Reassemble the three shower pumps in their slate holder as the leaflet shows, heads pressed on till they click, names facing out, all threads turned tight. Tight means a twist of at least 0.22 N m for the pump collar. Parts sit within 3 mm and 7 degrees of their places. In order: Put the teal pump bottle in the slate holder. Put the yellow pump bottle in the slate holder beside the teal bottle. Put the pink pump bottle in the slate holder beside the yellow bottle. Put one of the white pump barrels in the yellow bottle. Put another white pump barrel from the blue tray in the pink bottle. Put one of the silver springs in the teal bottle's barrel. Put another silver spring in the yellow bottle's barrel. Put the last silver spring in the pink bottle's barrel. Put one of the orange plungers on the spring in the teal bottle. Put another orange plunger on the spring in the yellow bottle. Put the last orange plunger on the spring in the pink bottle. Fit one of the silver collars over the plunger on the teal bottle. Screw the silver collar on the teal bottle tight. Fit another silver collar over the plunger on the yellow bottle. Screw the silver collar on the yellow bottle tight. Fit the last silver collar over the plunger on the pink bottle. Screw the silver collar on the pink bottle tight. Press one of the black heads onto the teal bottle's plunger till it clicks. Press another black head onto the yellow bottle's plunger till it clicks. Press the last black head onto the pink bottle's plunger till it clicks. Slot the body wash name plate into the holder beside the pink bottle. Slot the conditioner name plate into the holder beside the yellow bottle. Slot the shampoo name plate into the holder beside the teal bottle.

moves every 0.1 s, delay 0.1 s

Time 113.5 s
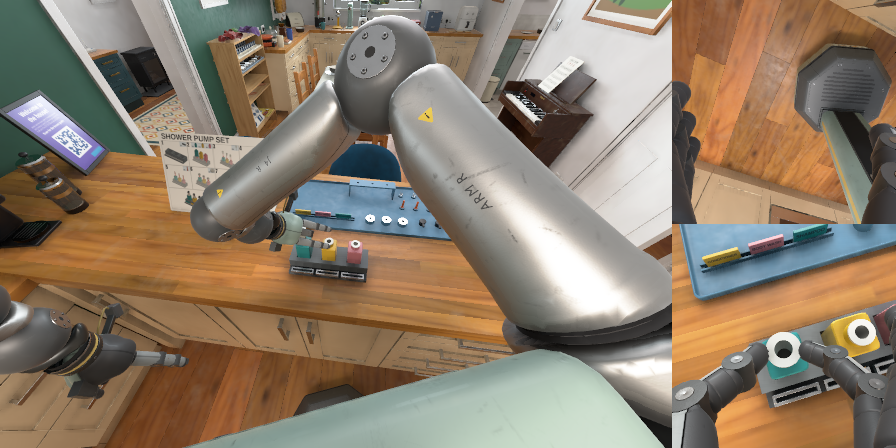C548 R472623358524577559594498465020t500480645i523578645m500518646r477587641e509520318 L395640273500600499598501522126t500576645i523426647m500426647r477426647e352551220

R503501502496500501500
R503503502496500502500
R503505502497500501500
R503506501
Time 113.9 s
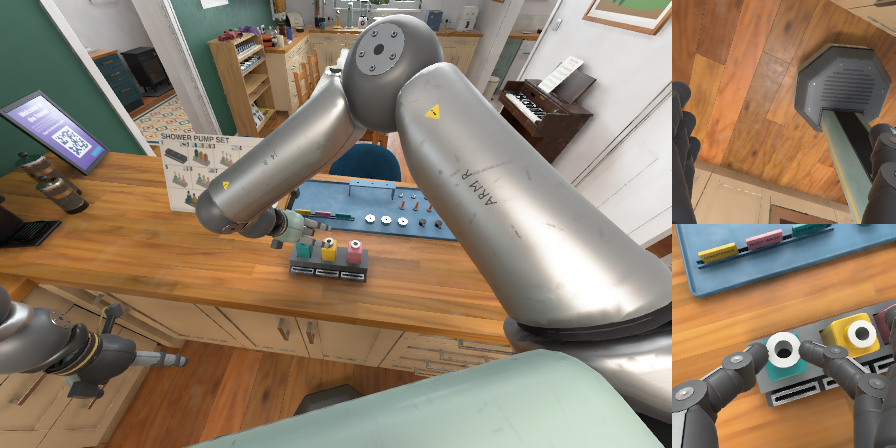C548 R472624359523580556594497465020t500480645i523578645m500518646r477587641e511520320 L395640273500600499598501522126t500576645i523426647m500426647r477426647e352551220

R501507499
R500508497501500500500
R500509497503500500500
R501511497504500499500
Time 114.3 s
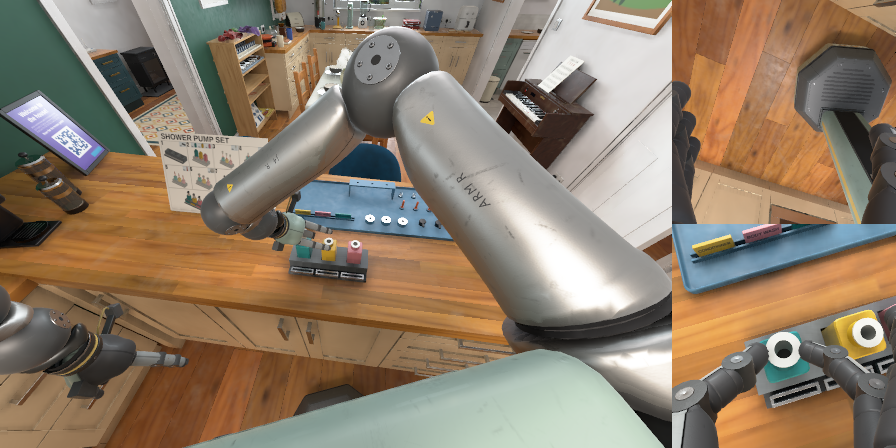C548 R472627359523580555594497465020t500480644i523578645m500518646r477587641e511522321 L395640273500600499598501522126t500576645i523426647m500426647r477426647e352551220

R501511497504500499500
R501509498
R501508498t500504499m500493498
Rt500502500m500498500
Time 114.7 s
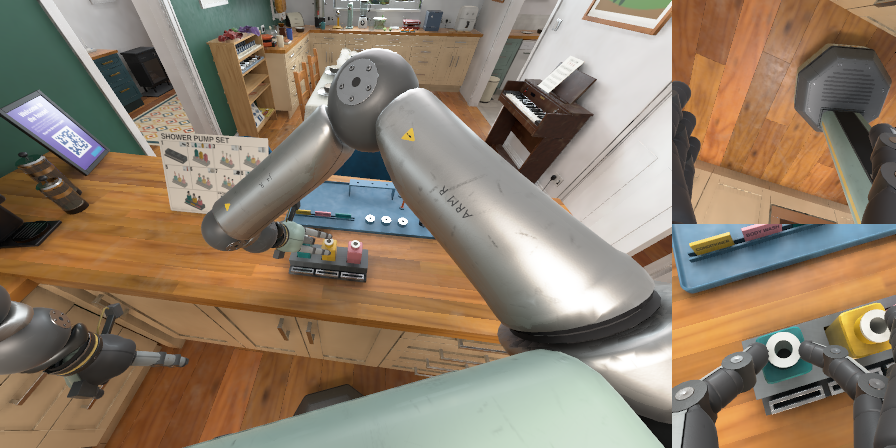C548 R472632359524577559594497465020t500480644i523578645m500518646r477587641e507526320 L395640273500600499598501522126t500576645i523426647m500426647r477426647e352551220

Rt500499500m500501500r500501500
hold
Rt500499500m500501500
Rt500499500m500501500
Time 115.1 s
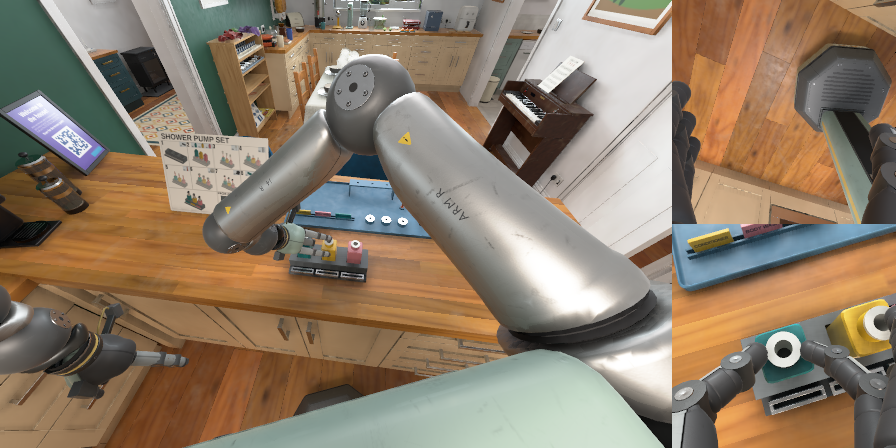C548 R472633358524577559594497465023t500479645i523578645m500520647r477587641e506527320 L395640273500600499598501522126t500576645i523426647m500426647r477426647e352551220

Rt500497500m500503500r500499501
Rt500492500i500508496m500506500r500504497
Ri500514492m500506500r500509493
Rt500496500i500517489r500510493
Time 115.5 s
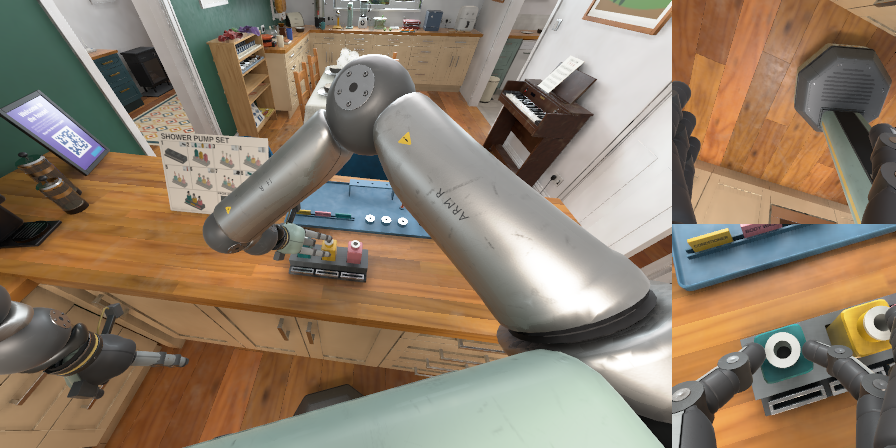C548 R472633358524577559594497465029t500476645i523580645m500522647r477589640e506527320 L395640273500600499598501522126t500576645i523426647m500426647r477426647e352551220

Ri500515489
Ri500511492r500506496
Ri500507494r500506494
hold
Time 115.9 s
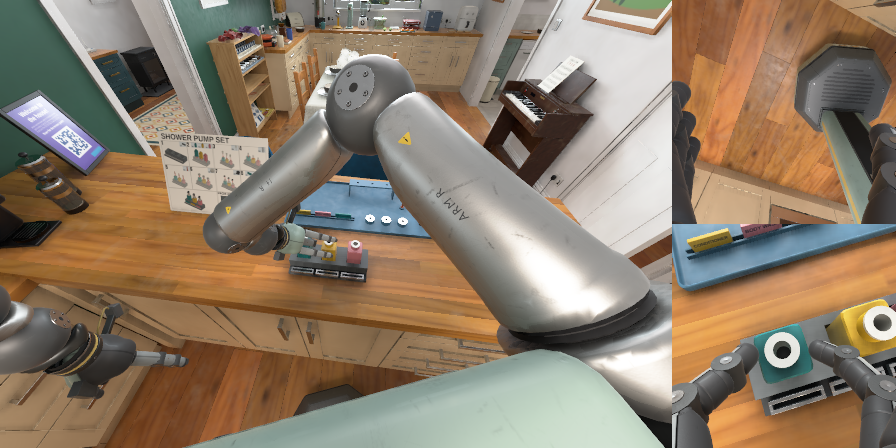C548 R472633358524577559594497465037t500472645i523599632m500526647r477598634e506527320 L395640273500600499598501522126t500576645i523426647m500426647r477426647e352551220

hold
R501493499
R503486500t500502500m500498500r500505496e500489496
R509477504t500505500m500495500e509482498
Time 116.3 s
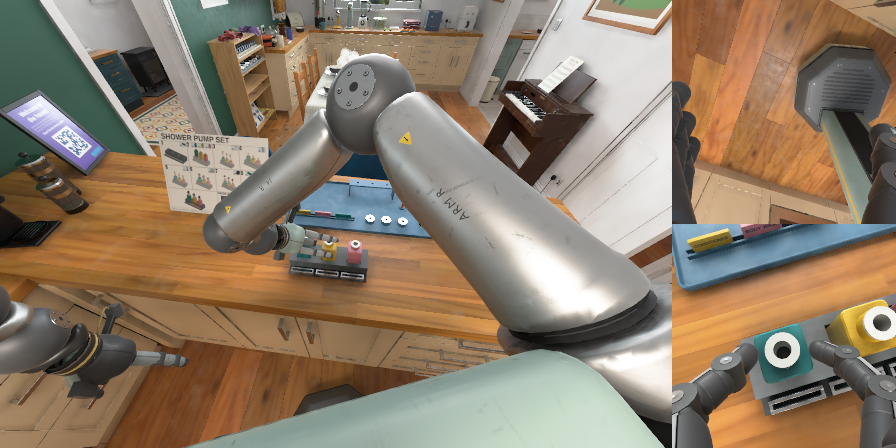C548 R472632358524577559594497465037t500472645i523602629m500527647r477598633e507526320 L395640273500600499598501522126t500576645i523426647m500426647r477426647e352551220

R518472509i500501500m500495500
R534482519t500505500m500495500
R546498527499499500500t500501500m500498500
R552507531t500504499i500497503m500493498r500499500
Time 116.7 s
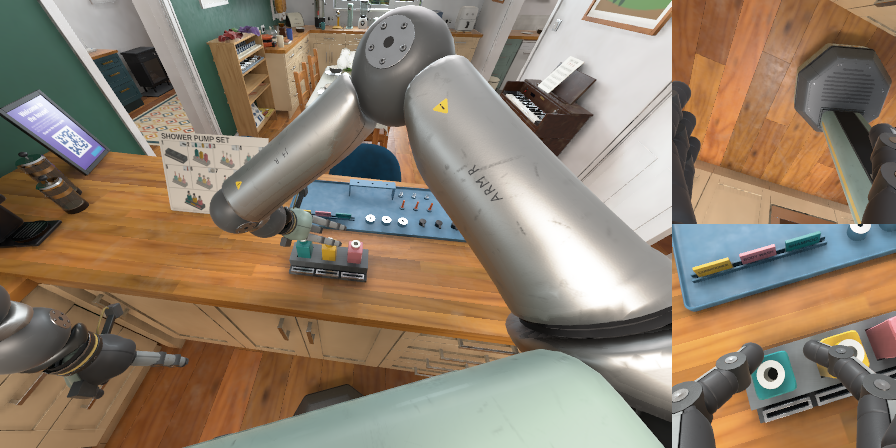C548 R480623363524577559594497465028t500476645i523603629m500522647r477601630e516518322 L395639274500600499598500522126t500576645i523426647m500426647r477426647e352551220

R552509532t500501500i500499500m500499500r500501499
R552509531499499500500t500501500m500498500e547508518
R551509530t500504499i500499501m500495499r500502499e555516519
R553509531t500500501i500503497m500500501r500503497e561525518
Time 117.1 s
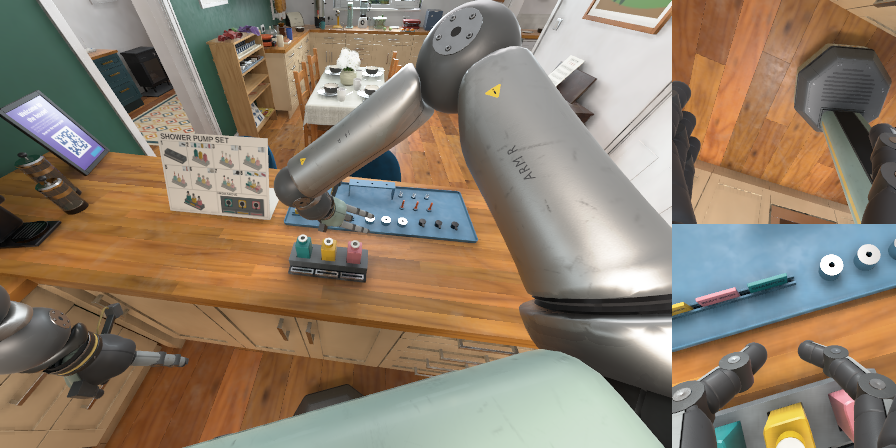C548 R501627377523578558594496467023t500478645i523600632m500518646r477600632e535518329 L395640273500600499598501522126t500576645i523426647m500426647r477426647e352551220

R553509532500500500500t500501500e562528513
R553509532m500503501e561528507
R552509532499499500500i500503498e559528501
R552509531e555530497
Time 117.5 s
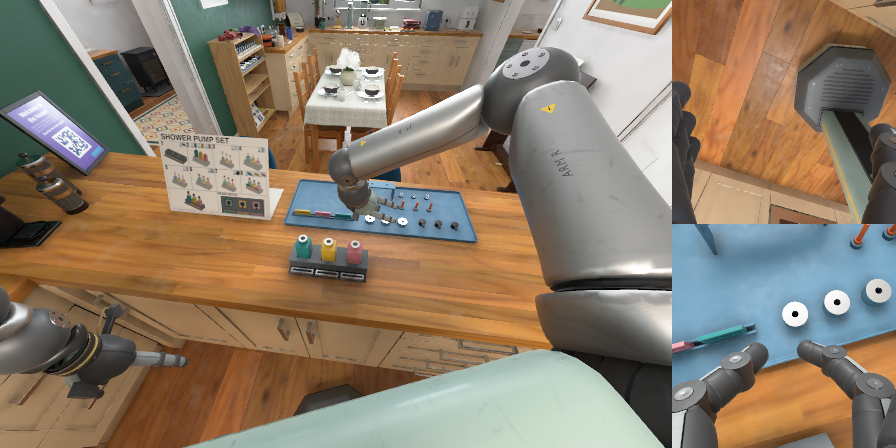C548 R523632391523579557594496467021t500479645i523599632m500518647r477602629e562529335 L395640273500600499598501522126t500576645i523426647m500426647r477426647e351551219

R552508531i500503497e549527493
R552509531500499500500e542524491
R553509531e534517490
R552509531500499500500e525514492
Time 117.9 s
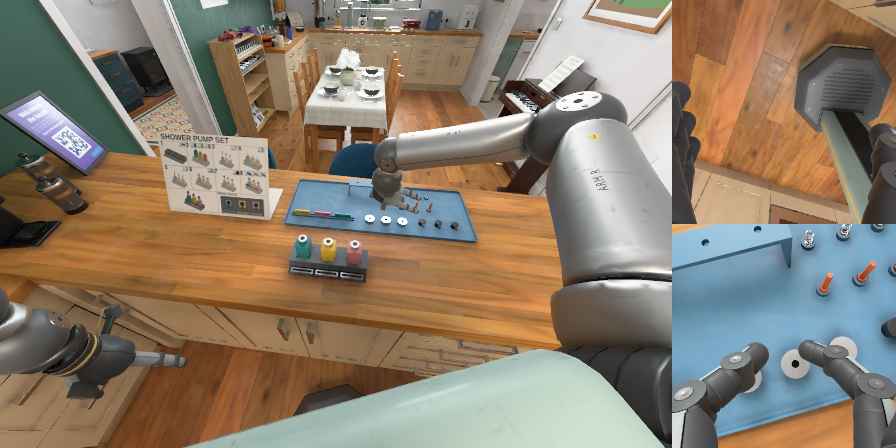C548 R545636405523580556595495468022t500479645i523602629m500519647r477603629e583540332 L395640273500600499598501522126t500576645i523426647m500426647r477426647e351551219

R551509531e523519492
R551509530500499500500e518517493
R552509530499499500500e510514496
R551509531e502513500
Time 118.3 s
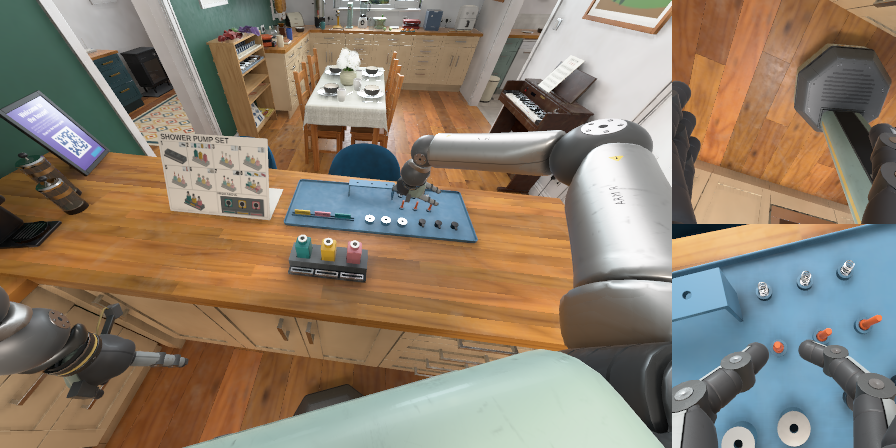C548 R567641418523581555595494469022t500479645i523603629m500519647r477603629e594547328 L395640273500600499598501522126t500576645i523426647m500426647r477426647e351551219

R549510530e496513503
R542511526500499500500e492516505
R533513520e490522505 Le500499502
R519514511e491522505
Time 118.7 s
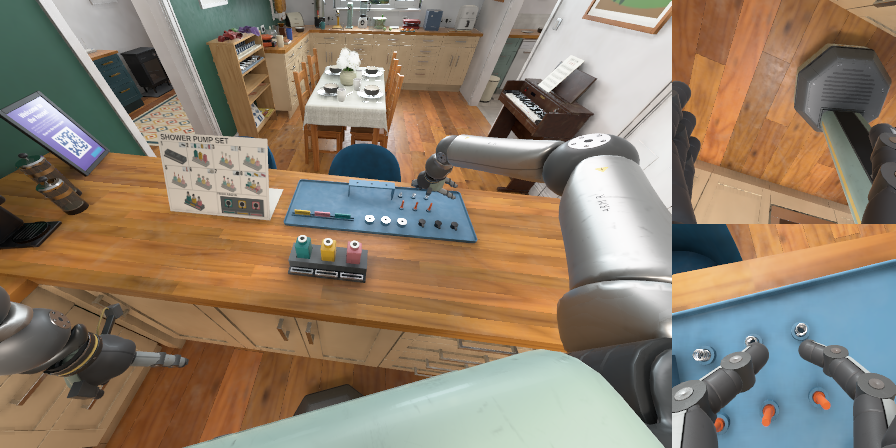C548 R588645432522581554595494470022t500479645i523603629m500519647r477603629e593553329 L395640273499600499598501522126t500576645i523426647m500426647r477426647e351551219

R508512504
R502507500
hold
R499499498500500500500
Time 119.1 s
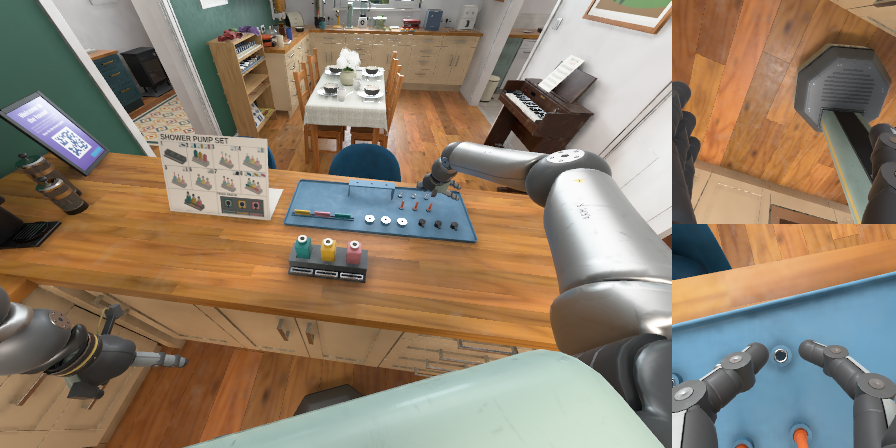C548 R594651435522581554595494470022t500479645i523603629m500519647r477603629e591559329 L395640273499600499598501522126t500576645i523426647m500426647r477426647e351551219

hold
hold
R499502499
R499506498
R498510497
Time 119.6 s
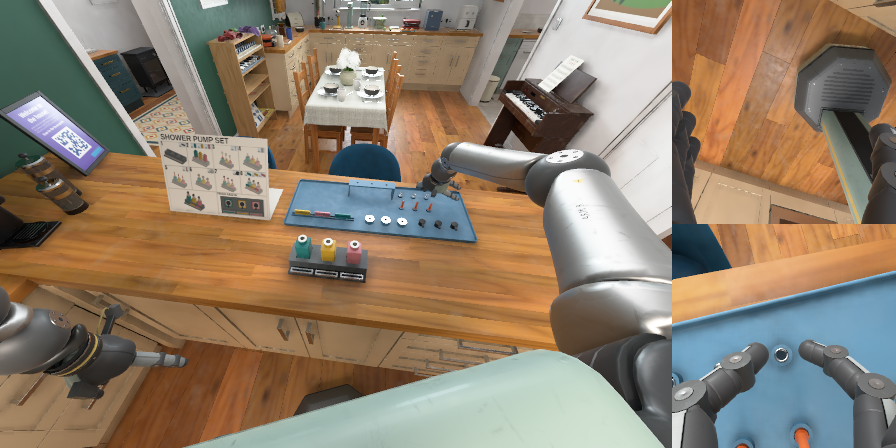C548 R594651435522581554595494470022t500479645i523603629m500519647r477603629e591559330 L395640273499600499598501522126t500576645i523426647m500426647r477426647e351551219

R499512497t500501500m500498500
R500511498499501500500t500504500m500494500
R500508499
R500504499500500500500t500504500m500494499
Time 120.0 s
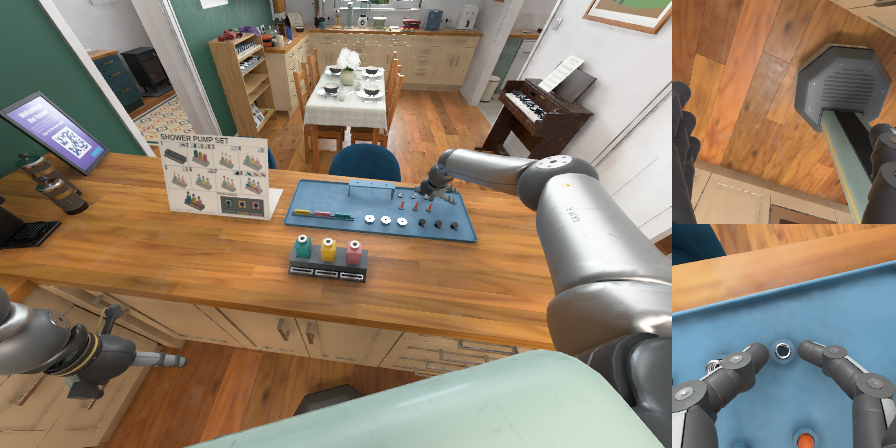C548 R593656434522582553595494470019t500480645i523603629m500517647r477603629e589562330 L395640273499600499598501522126t500576645i523426647m500426647r477426647e351551219

Rt500504500
Rt500504500m500498500
Rt500501500m500498500
Rt500503498i500497502m500493497r500497502
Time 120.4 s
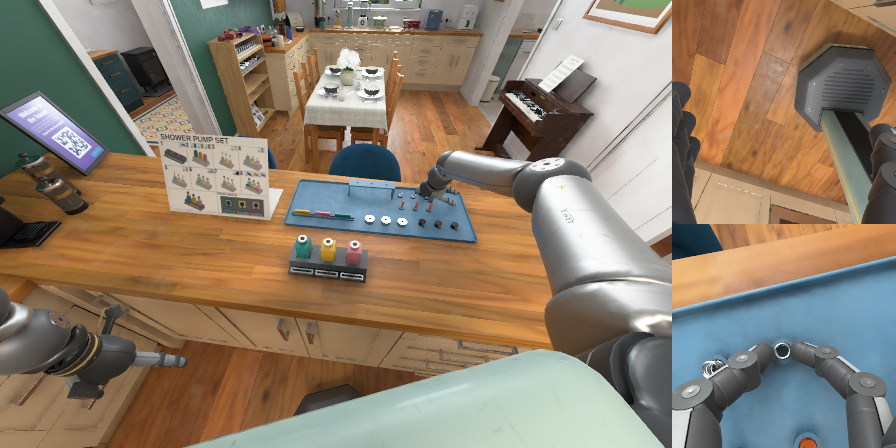C548 R593658434522582553595494470010t500484645i523603629m500512646r477603629e589563330 L395640273499600499598501522126t500576645i523426647m500426647r477426647e351551219

Rt500506497i500494505m500488494r500494505
Rt500507497i500494505m500488494r500494505
Ri500494505m500489496r500494505
R499499498i500494505r500494505
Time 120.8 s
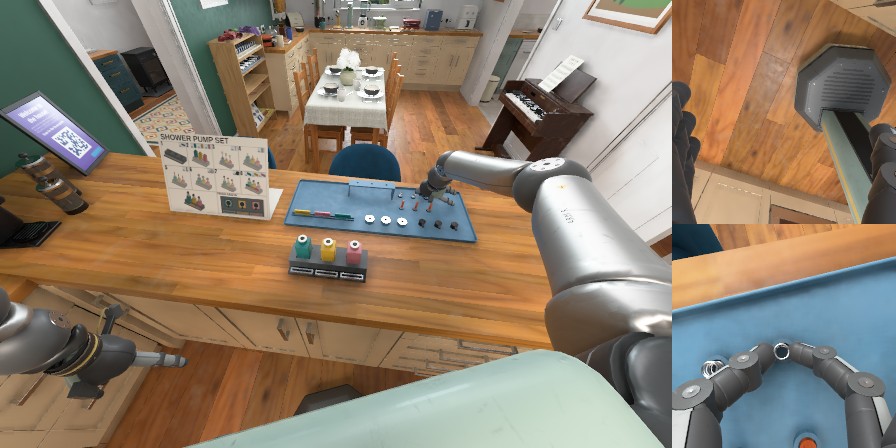C548 R593658435522582553595494470007t500485644i523598633m500510645r477598633e589563330 L395640273500600499598501522126t500576645i523426647m500426647r477426647e351551219

R498499498i500493505r500493505
Ri500493504r500493504
Ri500493504r500493504
Ri500493504r500493504
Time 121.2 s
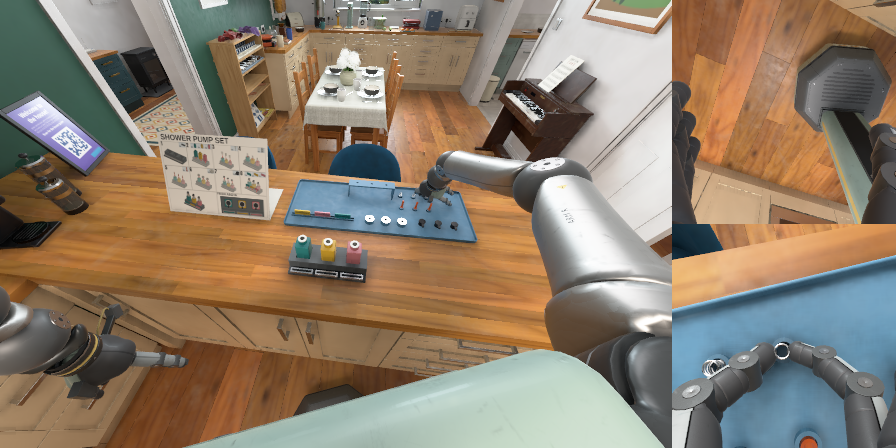C548 R593658434522582553595494470007t500485644i523590639m500510646r477590639e588563330 L395640273499600499598501522126t500576645i523426647m500426647r477426647e351551219

Ri500493504r500493504
R499495499i500493504r500493504
R499489499i500494503r500494503
R494481495
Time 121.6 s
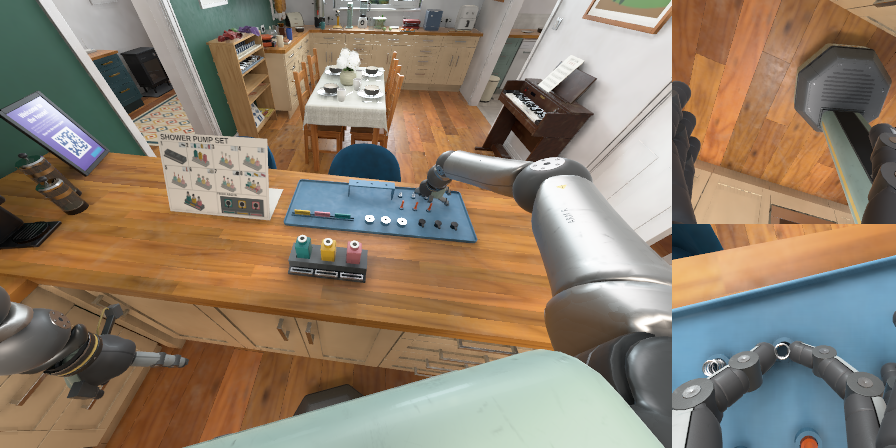C548 R593657434522582553595494470007t500485644i523582643m500510646r477582643e588563330 L395640273499600499598501522126t500576645i523426647m500426647r477426647e351551219

R483474488
R471474479
R458478472500499500500
R451483468
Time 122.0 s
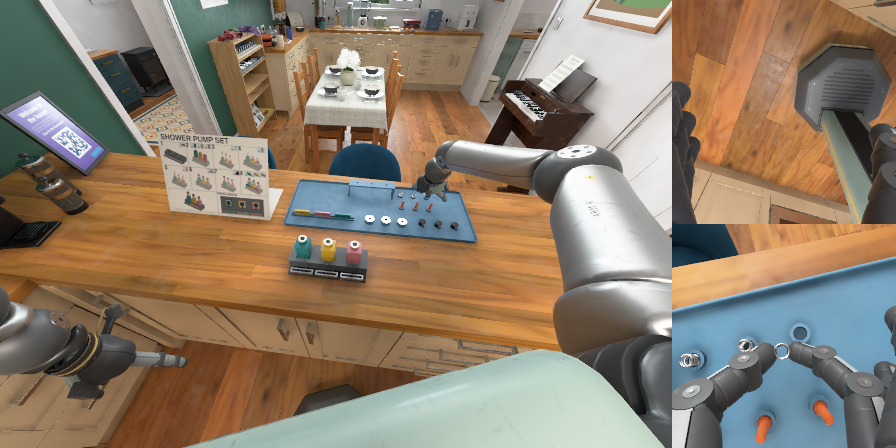C548 R585648430522582553595494470007t500485644i523578645m500510646r477578645e594555328 L395640273499600499598501522126t500576645i523426647m500426647r477426647e351551219

R449485467500499500500
R447486467
R448485467499499501500e487489506
R448486467e480489510
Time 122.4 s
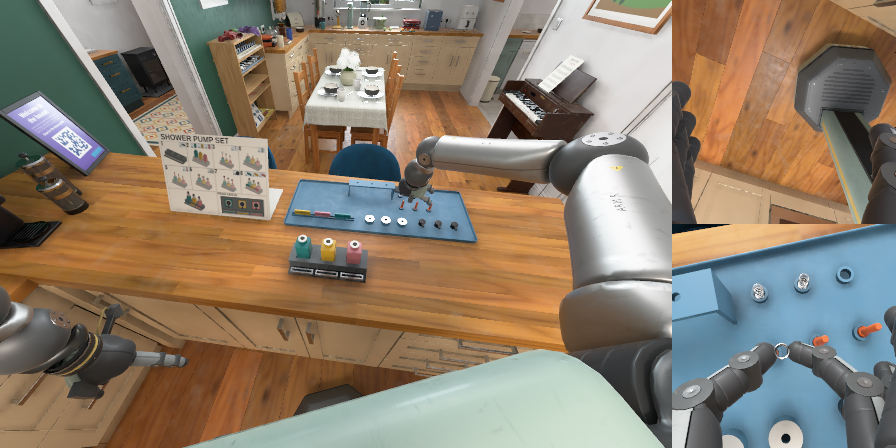C548 R564641416521581554596494472007t500485644i523578645m500510646r477578645e595550328 L395640273499600499598501522126t500576645i523426647m500426647r477426647e351551219

R448485466499499500500
R448485466
R448486466
R448486467499499500500e461485512
